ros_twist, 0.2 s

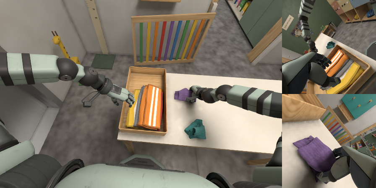R 547 -267 16, 2 1 -100, 100 0 2, 48, tips 13 7 105, 17 70 106, 4 66 105, -10 62 102. L 376 106 176, 1 -7 -100, 3 100 -7, 46, tips 13 -10 105, 17 -69 105, 3 -69 105, -10 -69 102. Base. Head 5 58. Camera 123 6 685, 52 5 -85, 9 -100 0

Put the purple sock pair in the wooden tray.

right_twist: {linear: {x: 0.000, y: 0.000, z: 0.000}, angular: {x: 0.00, y: 0.00, z: 0.00}}
right_gripper: {position: 0.040}
right_thumb: {thumb_x: 0.000, thumb_y: 0.013, thumb_z: 0.000}
right_index: {index_x: 0.000, index_y: -0.014, index_z: 0.000}
right_middle: {middle_x: 0.000, middle_y: -0.015, middle_z: 0.000}
right_ring: {ring_x: 0.000, ring_y: -0.015, ring_z: 0.000}
left_twist: {linear: {x: 0.000, y: 0.000, z: 0.000}, angular: {x: 0.00, y: 0.00, z: 0.00}}
left_gripper: {position: 0.046}
left_thumb: {thumb_x: 0.000, thumb_y: 0.000, thumb_z: 0.000}
left_index: {index_x: 0.000, index_y: 0.000, index_z: 0.000}
left_middle: {middle_x: 0.000, middle_y: 0.000, middle_z: 0.000}
left_ring: {ring_x: 0.000, ring_y: 0.000, ring_z: 0.000}
cmd_vel: {linear: {x: 0.000, y: 0.000}, angular: {z: 0.00}}
head: {pan: 0.00, tilt: 0.00}
